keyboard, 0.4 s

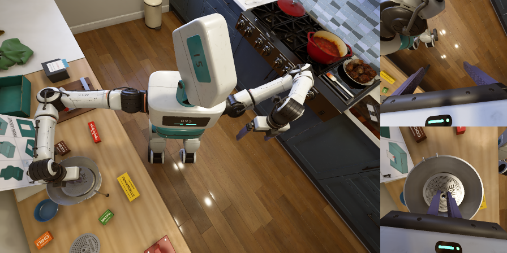R -388 923 114, 0 100 0, 99 0 16, 20. L 403 700 290, 0 100 0, 100 0 4, 128. Base. Camera 1089, 14 90 42, 99 -16 0

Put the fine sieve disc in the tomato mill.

R> a1 f19 x20
